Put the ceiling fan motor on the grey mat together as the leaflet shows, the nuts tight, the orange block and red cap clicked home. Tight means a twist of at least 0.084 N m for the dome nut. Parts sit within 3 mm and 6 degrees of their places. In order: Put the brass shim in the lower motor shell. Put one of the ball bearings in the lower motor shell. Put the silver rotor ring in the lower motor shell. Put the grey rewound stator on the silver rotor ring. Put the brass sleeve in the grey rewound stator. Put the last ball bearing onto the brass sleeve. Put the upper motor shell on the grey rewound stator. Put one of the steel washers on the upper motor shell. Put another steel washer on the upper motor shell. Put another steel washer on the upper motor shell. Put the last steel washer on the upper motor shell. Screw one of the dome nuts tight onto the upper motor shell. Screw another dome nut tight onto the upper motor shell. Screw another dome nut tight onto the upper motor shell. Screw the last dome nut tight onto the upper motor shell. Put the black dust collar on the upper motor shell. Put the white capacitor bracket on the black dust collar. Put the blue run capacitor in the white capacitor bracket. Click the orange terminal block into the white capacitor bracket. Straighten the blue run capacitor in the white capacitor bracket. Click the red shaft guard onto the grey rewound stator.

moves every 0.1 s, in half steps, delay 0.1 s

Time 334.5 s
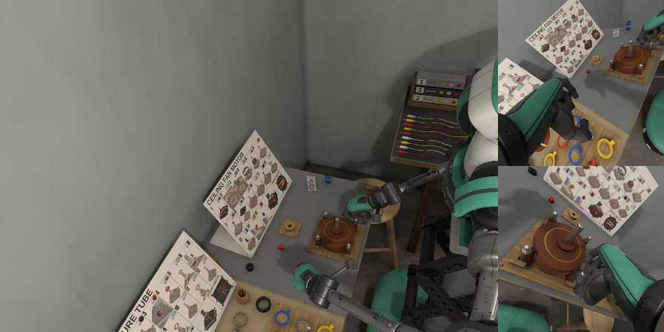C544 R562793462500600501409499542003t518534607i519559609m506545563r490543556l478542551e661749490 L515761383515599509552500415031t516485607i516422608m506456575r490460566l478461559e576683305

R500500500499386498500
R499500498499386498500
R499502498497390500500
R500500503497394500500
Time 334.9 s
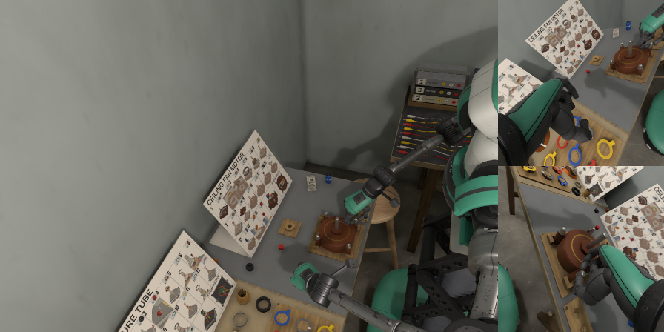C544 R562793461500600502407501462006t518532607i519562608m506545563r490543556l478542551e658738513 L515760384514599509552500415031t516485607i516422608m506456575r490460566l478461559e576682305

R500500503497396500500t499500499
R498500501497396500500
R499498498496408498500t500505500i500494499m500499512r500497510l501497509
R500498497496430498500t500500501
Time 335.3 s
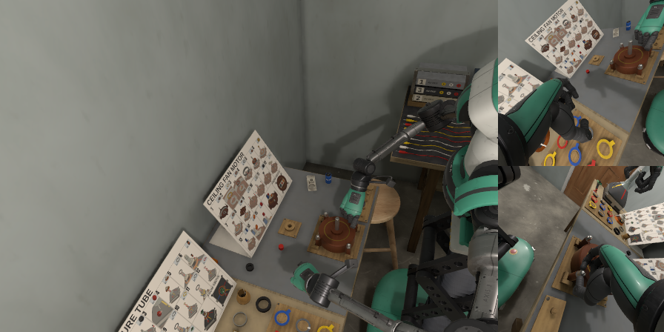C544 R562793462500600501458501409006t518532606i519561608m506545563r490543556l478542551e644727523 L515760384514599509552500415031t516485607i516422608m506456575r490460566l478461559e576682305

Ri500495500
R500500500500508500500t500502498i500498498m500500502l500500501
R501500502500548500500t501508496i501494496m500500498r500500498l500501498
R503500503500578500500t501513493i502491493m500500497r500500497l501500497
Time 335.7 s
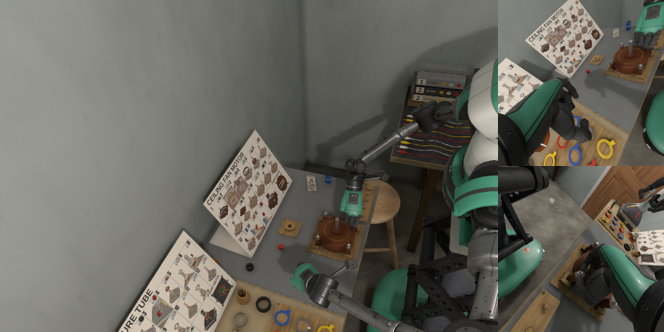C544 R562793461500600501470501404003t518533606i518558608m506543574r490540566l479539559e638727522 L515761384515599509552500415031t516485607i516422608m506456575r490460566l478461559e576682305

R503498500500594500500i502489493m500500497r500500497l501500497e567520497
R503498500500600500500t501512494i502488493m500500497r500500497l501500497e573542472
R504498499502606499500m500500497r500500497
R504498499502610499500m500500497r500500497l500500498
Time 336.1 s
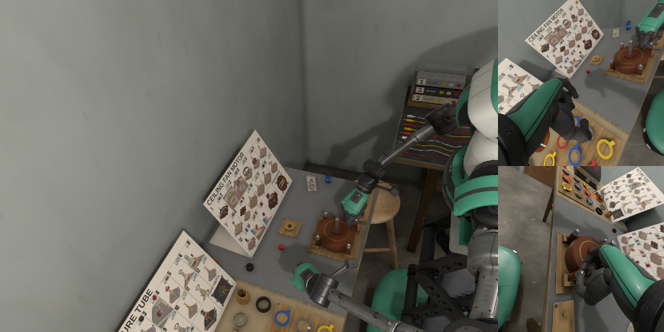C544 R562793462501600500416501445001t518535605i518559608m506544570r490540561l479539556e651731521 L515761384515599509552500415031t516485607i516422608m506456575r490460566l478461559e576683305

R503498500501614502500m500500497r500500497l500500498
R502498499503614500500
R502498499503614500500i503487492m500500497r500501498l500501498
R503498500503610500500e489544378
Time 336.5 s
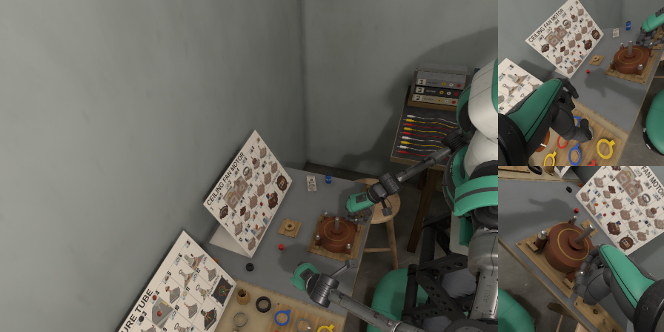C544 R563793462500600500403500525001t518535606i518559608m506544566r490540558l479539553e661745503 L516760384514599509552500415031t516485607i516422608m506456575r490460566l478461559e576683305

R500498500503576500500t500507497i501492496m500500499
R499498498502500499500t500501499i499498499m500500501r500499501l500499501
R497498500499434498500t500499500i499501500m500500502
R498498501499400498500t500498500i500502500
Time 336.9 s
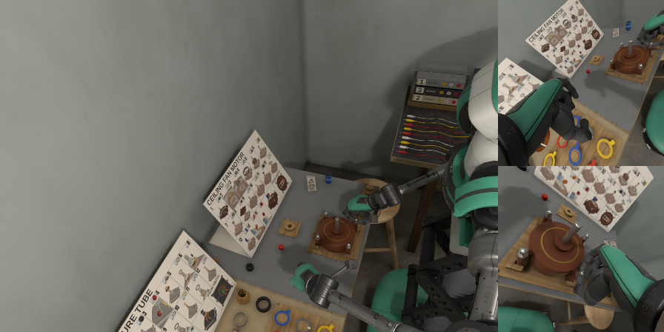C544 R563793462500600500414500551002t518534606i518559609m506544565r491540558l478540553e660750488 L515761383515599509552500415031t516485607i516422608m506456575r490460566l478461559e576683305

R500498500500390500500t500498500i500503500e492446622
R499500498498386501500
R499502498497388500500
R497500500497392500500t500501500m500500502r500500502l501500502
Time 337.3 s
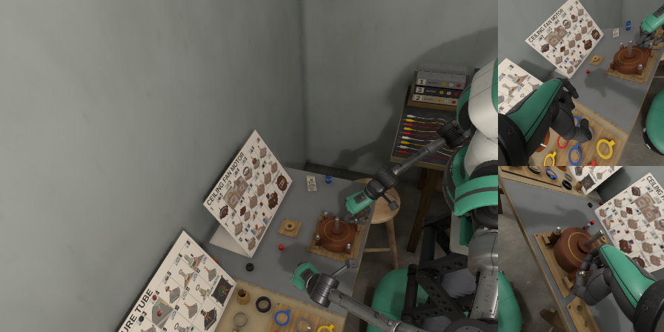C544 R562793462500600502404501473006t518532606i518562609m506544567r491540559l478539553e659740511 L516760384514599509552500415031t516485607i516422608m506456575r490460566l478461559e576683305

R498498501497396500500i500500499m500500505r500500503l501499502
R498498501497398500500m500500505r500500503l500500502
R498498501497400500500t499502500i500497499m500500505r499501506l500500505
R499498498496416498500t499504500i500495500
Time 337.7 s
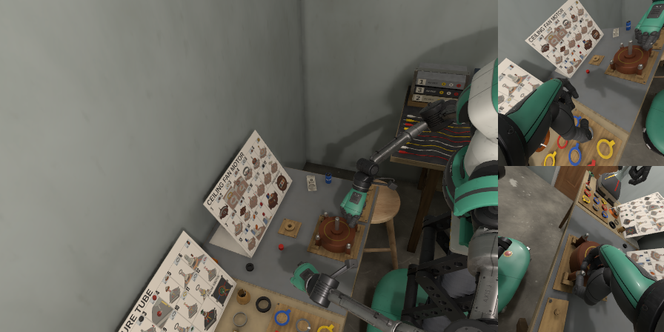C544 R562793462500600502449501414005t518533606i518562608m506543572r491539562l479539556e646728524 L515760384514599509552500415031t516485607i516422608m506456575r490460566l478461559e576683305

R500498497496442498500i499500500
R500498497497484500500t500500499i500499499
R500500500500524500500t501505497i501494496m500500498r500500498l500501498
R500500500502562499500t501510494i502490494m500500497r500500497l501500497
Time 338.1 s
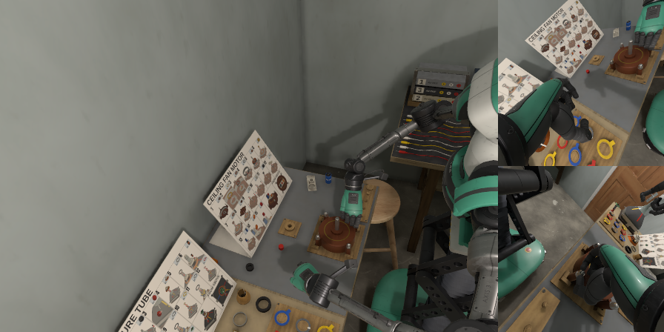C544 R562793461500600500472500404003t518534606i518560607m506543573r490540566l479539559e639726523 L515761384515599509552500415031t516485607i516422608m506456575r490460566l478461559e576683305

R501500502502586499500t501508496i502492496m500500497l501500497
R503498500500596500500t500506497i501493497m500500497r500500497l501501497e572528488
R503498500500600500500t500507496i501492496m500500497r500500497l501501497
R503500497500606500500t501509496i502491495m500500497
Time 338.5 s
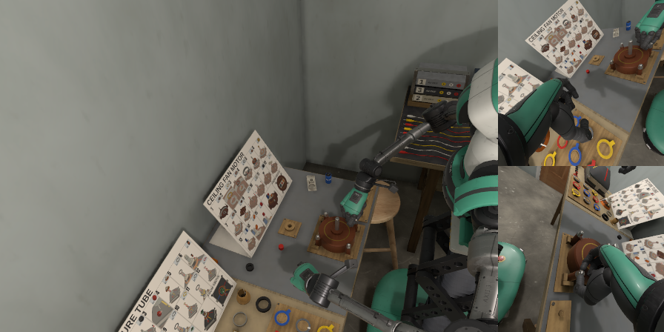C544 R562793462501600500424501435002t518535606i518559608m507544570r490540562l479540556e648729523 L515760384515599509552500415031t516485607i516422608m506456575r490460566l478461559e576682305

R502498499503610500500t501510495i502490494m500500497r500501497l500500498
R502498499503612500500i502489494m500500497l500500498
R500498500503614500500t502511494i502488493m500500497r500501497l500500498
R501498502503614500500m500500497l500501498
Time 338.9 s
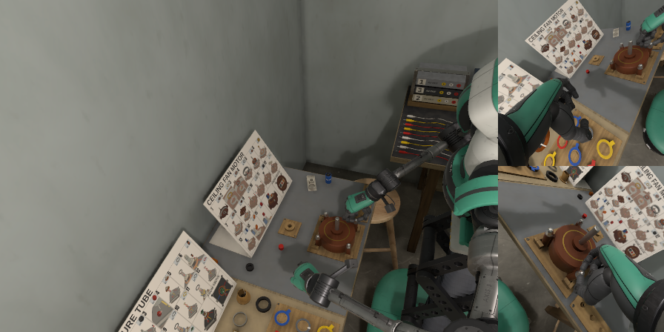C544 R562793462501600499401501510001t518535606i518559608m507544566r490541559l479540553e660742508 L516760384515599509552500415031t516485607i516422608m506456575r490460566l478461559e576682305

R501498502503610500500t501511495i502489494m500501498
R500498500503556500500t500505497i501494497m500501500
R499498498503476500500t499500500i500501500m500500502r500500501l500499501
R497500500500418500500t500499500
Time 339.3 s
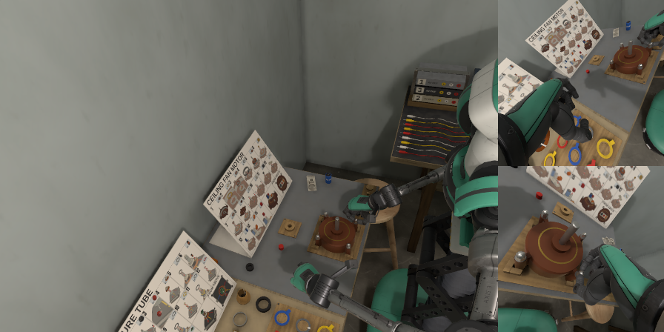C544 R563793462500600500420500559002t518535606i518559608m507544564r490541557l478541552e660750486 L515761383515599509552500415031t516485607i516422608m506456575r490460566l478461559e576682305

R498500501499396498500t500498500i500502500e501456617
R498500501500388500500
R499500498498386501500
R499500498497390500500
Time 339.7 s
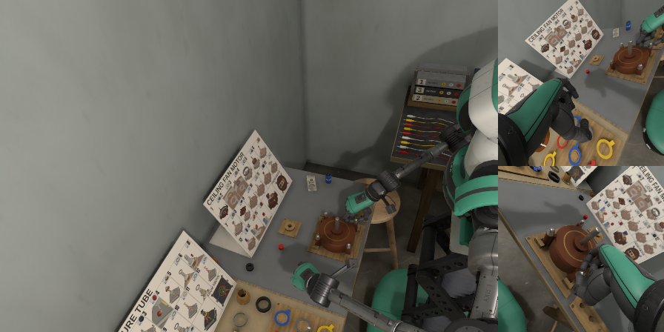C544 R562793462500600501401500487005t518533606i518561608m507544565r490541558l478540553e660742507 L516760384514599509552500415031t516485607i516422608m506456575r490460566l478461559e576683305

R498498501497396500500
R498498501497398500500
R498498501497398500500i500501500
R498498501497404500500t499504500i500496500m500500509r500499508l501499507
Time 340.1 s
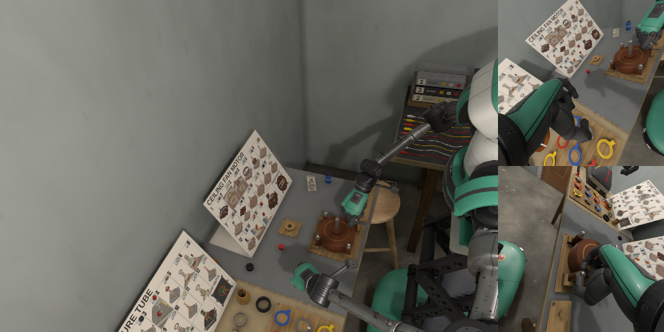C544 R562793462500600502438501421005t518533606i518561608m507544565r490541558l478540553e648729523 L515760384514599509552500415031t516485607i516422608m506456575r490460566l478461559e576683305

R499498498496422498500i499500500
R500498497496446498500t500504501
R500500497497472500500t500502499i501496498m500500501r500500501
R500500497t501506496i502491496m500500497r500500497l500501498
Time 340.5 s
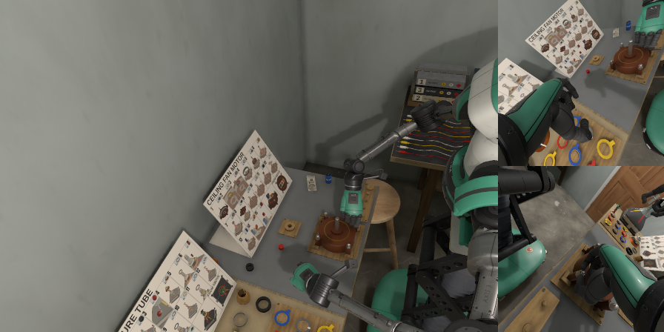C544 R562792462500600500483500401002t518535607i518561608m507544574r490540566l479539559e637726522 L515761384515599509552500415031t516485607i516422608m506456575r490460566l478461559e576683305

Rt501511493i502488493l501500497
Rt501509495i501491495m500500497r500500497l501500497
R500500500502506499500t500505497i501495497m500500497r500500497l501500498
R500500500502524499500t500504498i501496498m500500497r500500497l500500498
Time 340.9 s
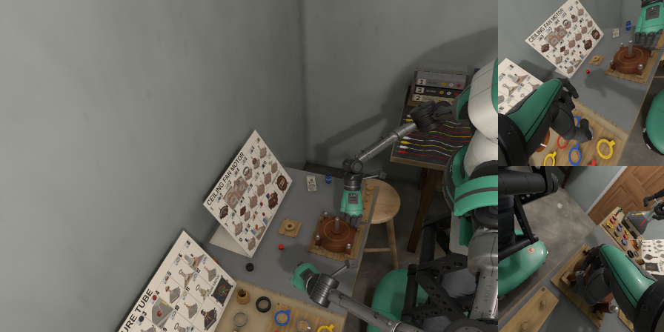C544 R562793461500600500485500401001t518535606i518559608m507544570r490540562l479539556e636726522 L515760384515599509552500415031t516485607i516422608m506456575r490460566l478461559e576683305

R500500500500546500500m500500497r500500497l500500498
R501500502501572502500m500500497r500500497l500500498
R501498502503590500500m500500497l500501498
R501498502500598500500t501506497i501495497m500500497r500501498l500501498e569534481
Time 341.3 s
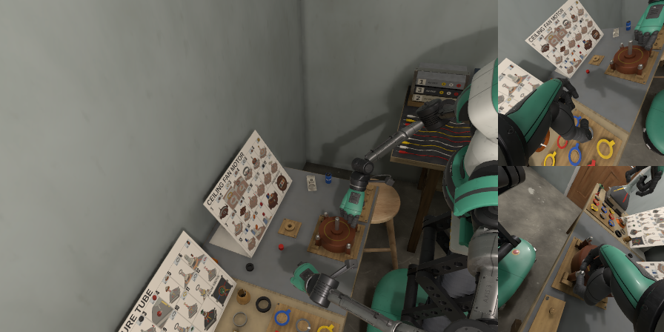C544 R562793462500600501447501415002t518535606i519559608m507544566r490540559l479539554e642727524 L515760384515599509552500415031t516485607i516422608m506456575r490460566l478461559e576683305

R501500502500600500500t501507497i501493496
R503500500502606499500t501509496i502491495m500501498r500501499l500501499
R501498502503610500500t501510495r499501499l500501499
R501498502503614500500t501511495i502489494
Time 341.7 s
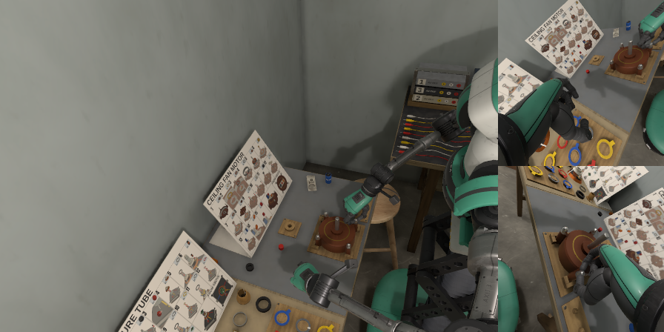C544 R562793462501600500403501475002t518535606i519559608m507544563r490541557l479541552e656736517 L515760384515599509552500415031t516485607i516422608m506456575r490460566l478461559e576683305

R501500502503614500500r500501499l500501499
R501500502503612500500t501512494i501488493r500501499
R501500502504600499500t501510495i501490494
R500500503503532497500t500504498i501496498e490510465
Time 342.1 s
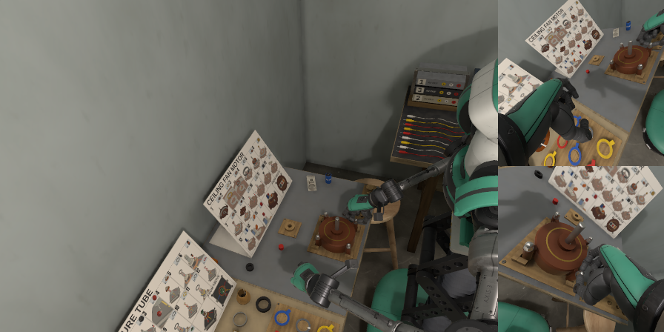C544 R563793462499600499416500554002t518535606i518559608m507545563r490542556l478542551e661748493 L516760384514599509552500415031t516485607i516422608m506456575r490460566l478461559e576683305

R500500503502454499500t500499500i501500500r500499501l500499501
R498500501500408500500i501501500
R498500501499392498500t500498500i501503500
R500500500499386498500i500502500e480438622
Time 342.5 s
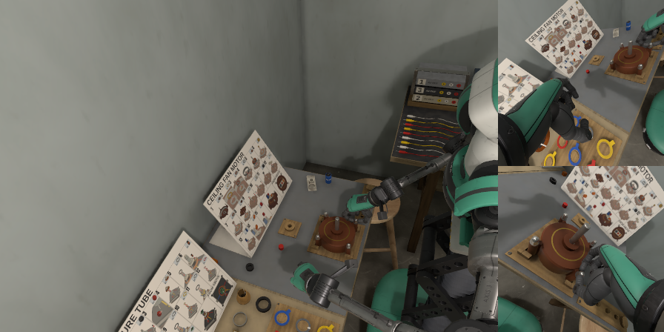C544 R562793462500600501403500523004t519534606i519560608m507545563r490541557l478541552e661747497 L516760384514599509552500415031t516485607i516422608m506456575r490460566l478461559e576682305

R499500498497386500500
R500500500497390500500
R498498501497394500500m500499503r500499502l501500502
R498500501497396500500
